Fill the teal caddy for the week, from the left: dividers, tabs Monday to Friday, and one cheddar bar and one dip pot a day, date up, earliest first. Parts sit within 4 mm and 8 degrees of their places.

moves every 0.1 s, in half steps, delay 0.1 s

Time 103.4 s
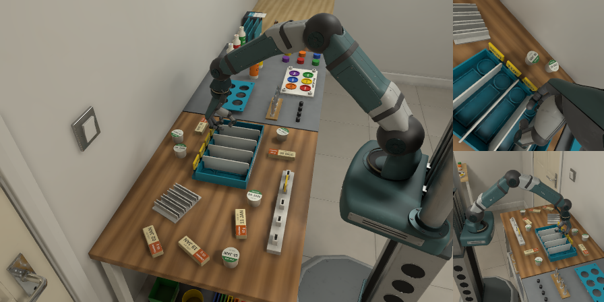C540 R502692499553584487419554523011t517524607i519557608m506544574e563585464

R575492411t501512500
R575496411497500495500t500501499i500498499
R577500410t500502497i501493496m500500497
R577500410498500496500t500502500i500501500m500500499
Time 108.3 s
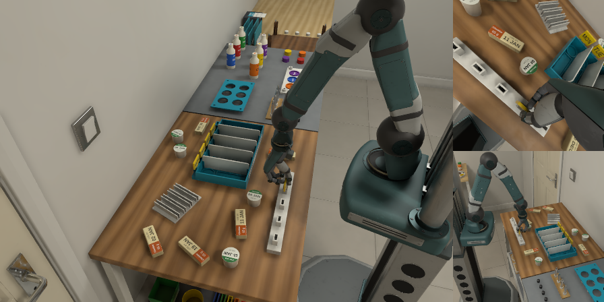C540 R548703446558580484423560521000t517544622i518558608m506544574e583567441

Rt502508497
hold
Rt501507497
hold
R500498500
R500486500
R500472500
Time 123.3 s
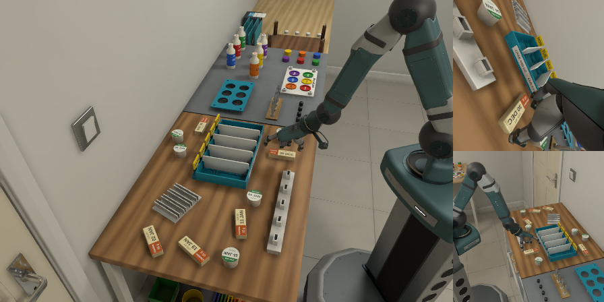C540 R554706491508594534401504513066t516503625i521542564m504626621e606572454

R498528501498502501500
R498532501
R500530500
R500524500
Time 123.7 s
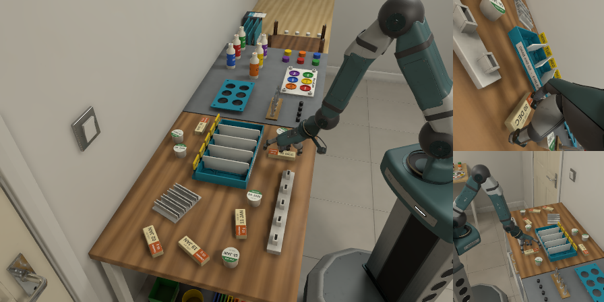C540 R554712491509594534401504514066t516503625i521542564m504626621e601576457

R500514500
hold
hold
hold
Rt500504500m500489504
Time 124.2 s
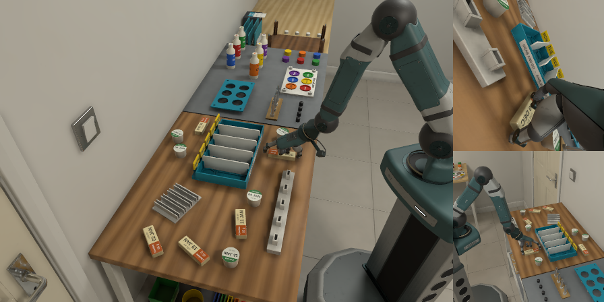C540 R554714491508594534401504514066t516503625i521542564m504626621e600578458

hold
hold
Rm500495501
Rt500502499m500494501
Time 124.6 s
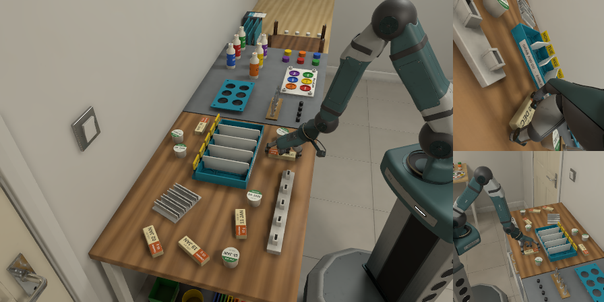C540 R554714491508594534401504514059t516505625i521542564m504617624e600578458

Rt499504499m500493501
Rt499506499m500493501
Rt499508499m500493501
Rt499510500
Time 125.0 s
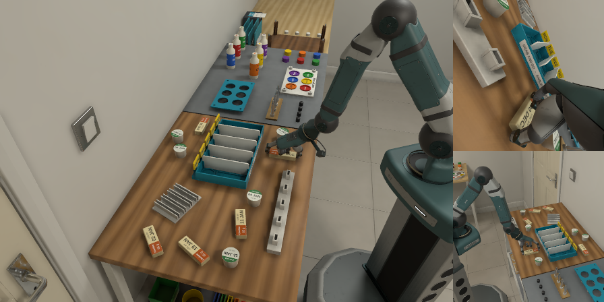C540 R554714491508594534401504514058t516505624i521542564m504615623e600578458

Rt499511501m500492502
hold
hold
R497500499495508503500
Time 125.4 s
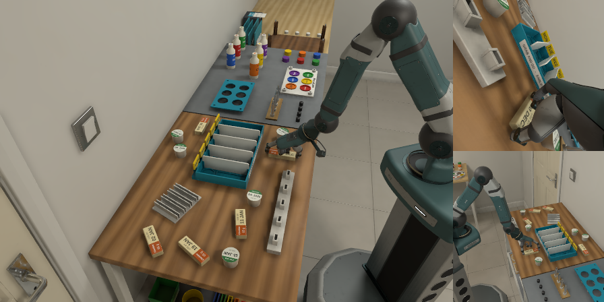C540 R554714491509594534401504514057t516507625i521542564m504616623e600578458

R497500499487518505500
R496500502480526506500
R496502502480530508500
R496502502479532511500
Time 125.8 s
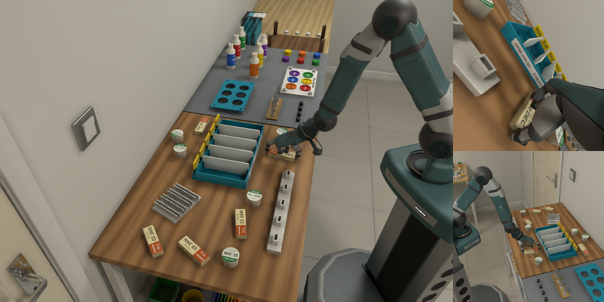C540 R553714491509597521405502530058t514507625i521542564m504616623e600578459

R497502499479532511500
R498502501479532511500
R498500501481532512500
R500490500484528513500
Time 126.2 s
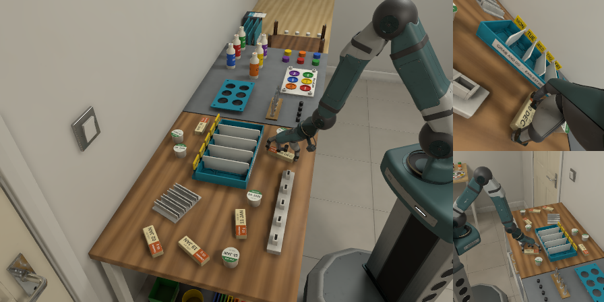C540 R552714490504600505414501551058t514507625i521542564m504617623e601578459

R500474500488522511500
R500444500494512505500
R500418500
R499404498
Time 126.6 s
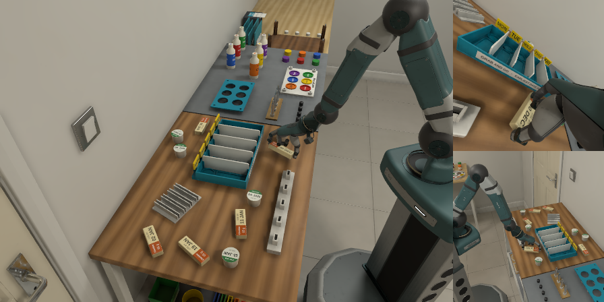C540 R552704490499600500419500559057t515507625i521542564m503617623e608571454

R490408494500498500500
R457434478500488500500
R423464461501480497500
R401488450501474497500
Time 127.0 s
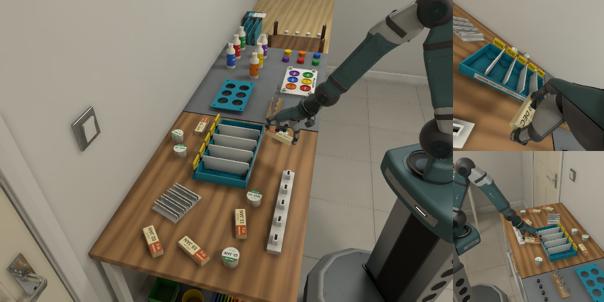C540 R545690486500600500415500553057t515507625i521542564m503617623e616566446

R394496445502472499500
R394500440503472501500
R394500440504472498500
R392500441504472498500
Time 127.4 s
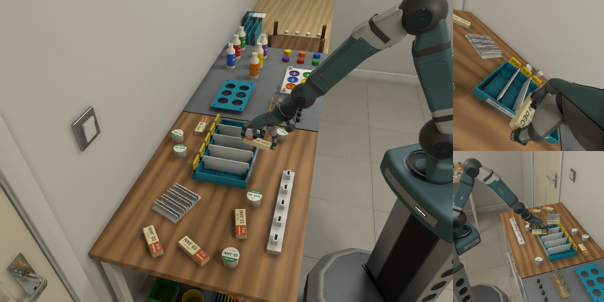C540 R524689475502600502407501536057t515507625i521542564m503617623e605571445

R392502441504474500500
R400512444504476500500
R415522450504478500500
R447532467503486501500
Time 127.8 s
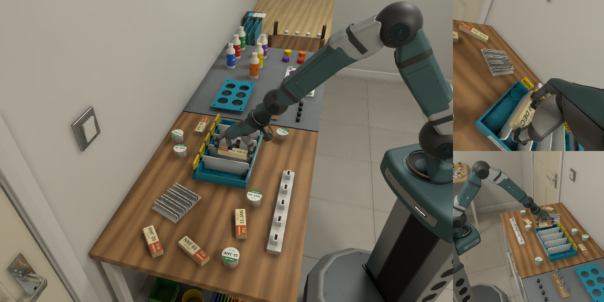C540 R504691465503600505402502519057t515507625i521542564m503617623e593578443

R476536485
R495524494
hold
hold
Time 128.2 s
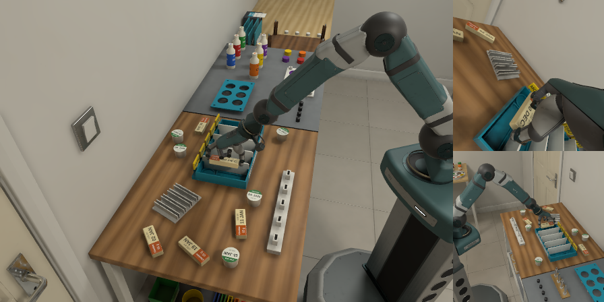C540 R501696463502600506401501517057t515507625i521542564m503617623e589581443

R500500500
R501502502
R500512500501500502500
R502524499500500504500
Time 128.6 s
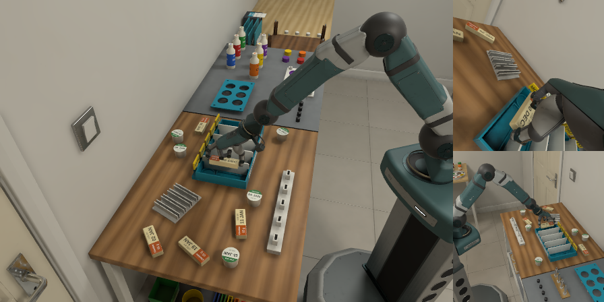C540 R501697463501600506401500517057t515507625i521542564m503617623e588581443

R500538500500500504500
R500546500
R500546500501500502500
R500542500
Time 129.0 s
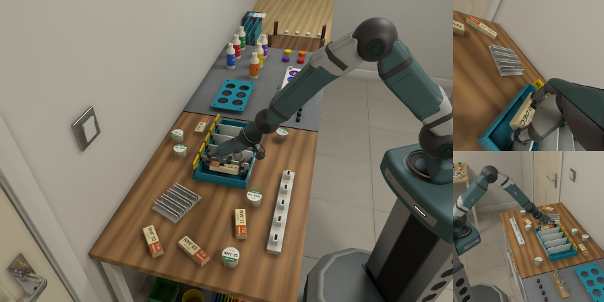C540 R500706463499600506401498517057t515507625i521542564m503617623e584585444

R500532500
R500520500
hold
R500502500
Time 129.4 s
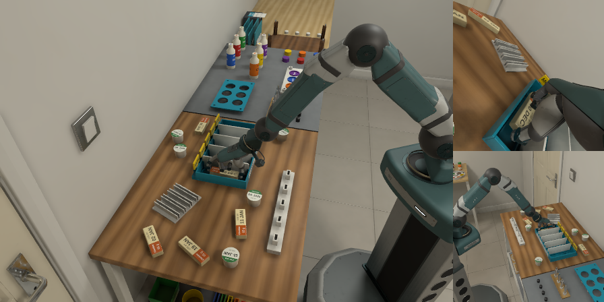C540 R500711463499600507401498517057t515507625i521542564m503617623e582588445

hold
hold
Rt502495500m500510497
Rt503491500m500514494
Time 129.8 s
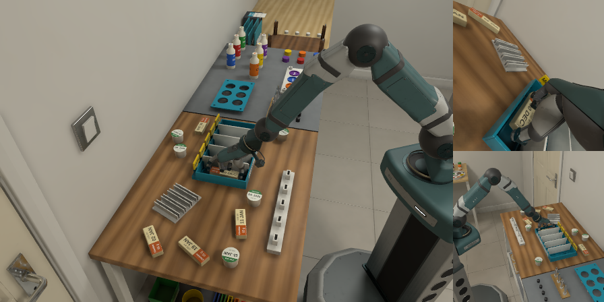C540 R500711463499600507401498517059t515506625i521542564m503618623e582588445

Rt503488499m500515493
Rt500496500m500507497
Rt499503500m501499502
Rt498505500m501495503
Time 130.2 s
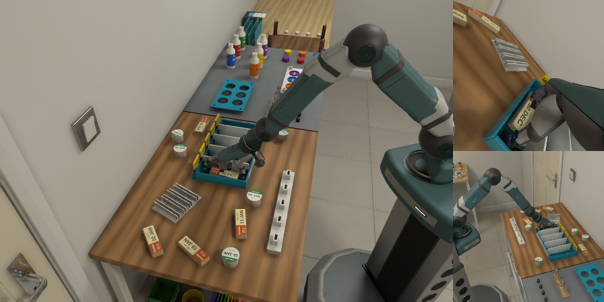C540 R500711463499600507401498517073t517499625i521542564m504631618e581588445

Rt499504500
Rm500498501
Rm500499501
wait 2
R500492500496500488500
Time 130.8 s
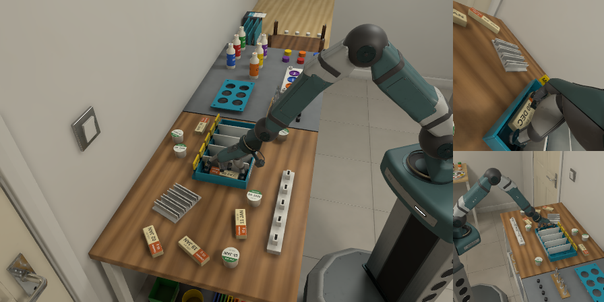C540 R500711463499600507401498517067t516502625i521542564m504627621e582588445

R496484500495500478500
R492476502492500468500
R494474501491500466500
R504480498493500474500
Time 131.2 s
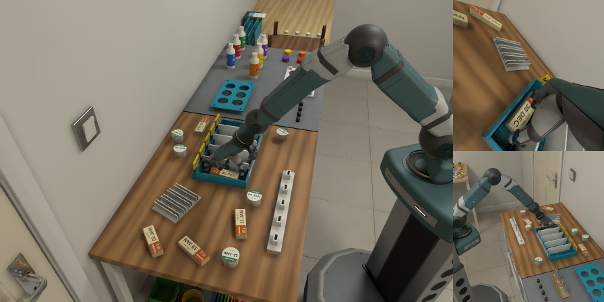C540 R500706463519598502403518516067t516502625i521542564m504627621e581589445

R514490497497500486500
R520496494
R520500494
R518500495
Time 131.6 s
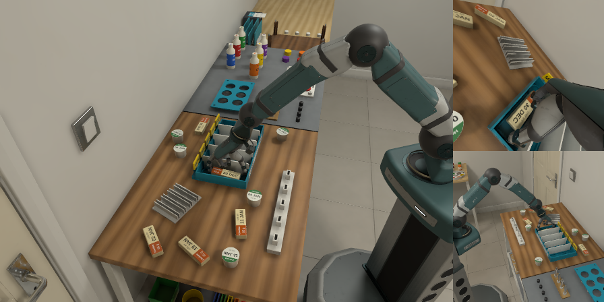C540 R504705462525597500404524516067t516503625i521542564m504627621e582587445

R518500495
R518500495
R515500494
R508500498
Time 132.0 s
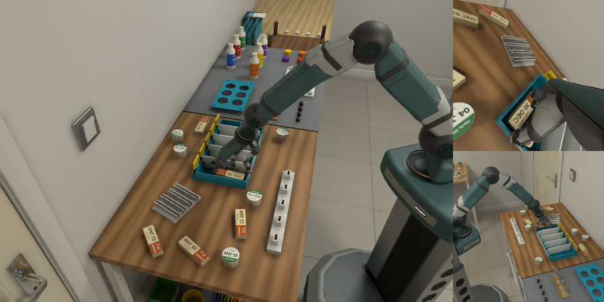C540 R507705461524597500404524516067t516503625i521542564m504627621e584586444

hold
hold
hold
R496494500
R492484502
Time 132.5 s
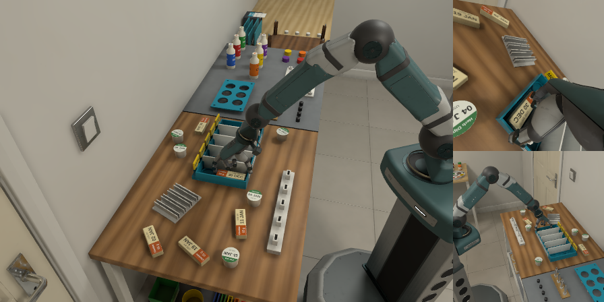C540 R507705461525597500404524516067t516503625i521542564m504627621e584585444

R492458502
R495436498
R479436477501496506500
R458456454502494512500
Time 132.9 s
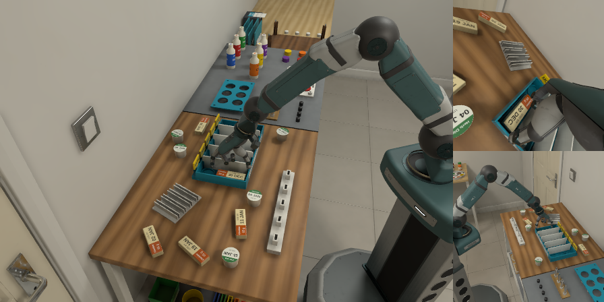C540 R506696461524597500404524516067t516503625i521542564m504627621e588581443

R436482434500492518500
R426500424501490520500
R423508418500488521500
R422510417500488521500
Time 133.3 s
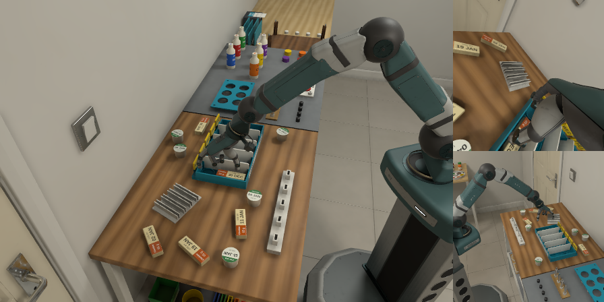C540 R492692447512599502401512509067t516503625i521542564m504627621e584584437

R423510414499488523500
R423510414499488523500
R423510414499488523500
R423510414499488523500
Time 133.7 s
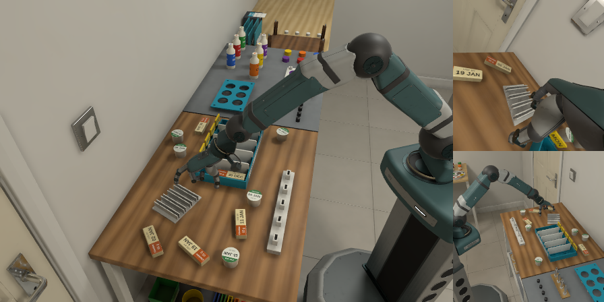C540 R476694431497600502400497501067t516503625i521542564m504627621e577592430

R424512416497488524500
R424512416497490524500
R424512416497490524500
R423512414497488524500
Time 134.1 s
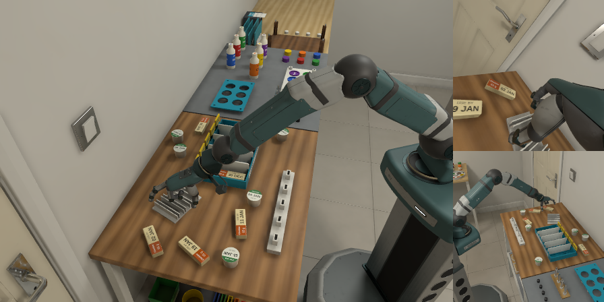C540 R459696414481598499402481493067t516503625i521542564m504627621e569602424

R424512416499488523500
R424512416499488523500
R426512419496490522500
R431512425496492522500
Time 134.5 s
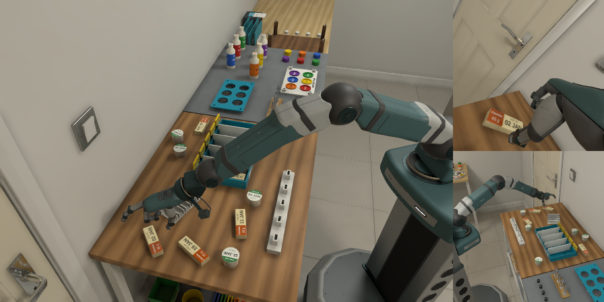C540 R443698397466594496407466485067t516503625i521542564m504627621e563618417

R449508441498492517500
R467506463499496512500
R484502482499498507500
hold
